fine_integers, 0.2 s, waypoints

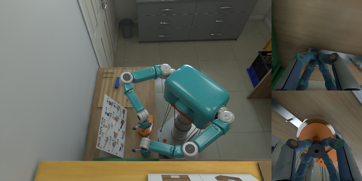R 413 -118 105, -1 -1 -100, -75 -67 1, 28, tips 0 -21 123, 21 0 123, 0 21 123, -21 0 123. L 522 21 24, 0 0 -100, 20 -98 0, 0, tips 0 7 123, 8 0 123, 0 -6 122, -6 0 123. Camera 773 310 1476, -33 -44 -83, -75 66 -5
41317,-11750,10542,28582,-12794,-123,2809,0,-2075,12314,2072,0,12281,0,2074,12350,-2135,0,12271,52196,2146,2435,-31256,-3106,-17,14,0,748,12279,783,0,12312,0,-606,12231,-584,0,12253

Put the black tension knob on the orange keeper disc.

41380,-11656,10200,28800,-12441,-39,1301,0,-910,11828,671,0,11675,0,460,11643,-1012,0,11840,52217,2157,2359,-31240,-3115,-10,3,0,-648,11388,-1312,-200,10915,0,1093,11132,1118,-200,11152
